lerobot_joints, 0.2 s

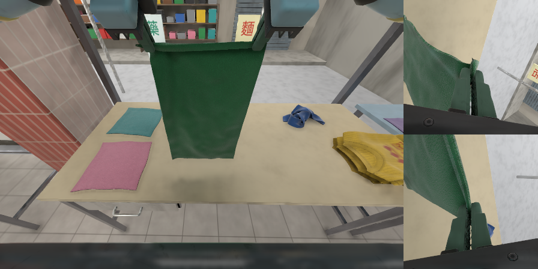R joints 130 29 -68 103 78 -107 -20, 493 -120 1333, 64 0 -77, 77 0 64, 4. L joints 131 28 -69 103 80 -106 -19, 491 115 1330, 64 -1 -77, 77 -1 64, 4. Torso joints 475. Base. Head 0 45. Camera 148 1 1398, 71 0 -71, 0 -100 0
{"right_j1.pos": 130.4, "right_j2.pos": 28.9, "right_j3.pos": -67.7, "right_j4.pos": 103.4, "right_j5.pos": 78.4, "right_j6.pos": -106.6, "right_j7.pos": -20.0, "right_grip.pos": 4, "left_j1.pos": 131.3, "left_j2.pos": 28.4, "left_j3.pos": -69.0, "left_j4.pos": 103.3, "left_j5.pos": 79.5, "left_j6.pos": -105.6, "left_j7.pos": -19.4, "left_grip.pos": 4, "t1.pos": 474.9, "forward.pos": 0.0, "left.pos": 0.0, "turn_left.pos": 0.0, "pan.pos": 0.0, "tilt.pos": 45.0}

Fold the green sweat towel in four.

{"right_j1.pos": 130.4, "right_j2.pos": 28.9, "right_j3.pos": -67.7, "right_j4.pos": 103.2, "right_j5.pos": 78.2, "right_j6.pos": -106.6, "right_j7.pos": -20.3, "right_grip.pos": 0, "left_j1.pos": 131.3, "left_j2.pos": 28.5, "left_j3.pos": -69.0, "left_j4.pos": 103.3, "left_j5.pos": 79.4, "left_j6.pos": -105.7, "left_j7.pos": -19.3, "left_grip.pos": 1, "t1.pos": 474.9, "forward.pos": -1.6, "left.pos": 28.2, "turn_left.pos": 0.0, "pan.pos": 0.0, "tilt.pos": 45.1}
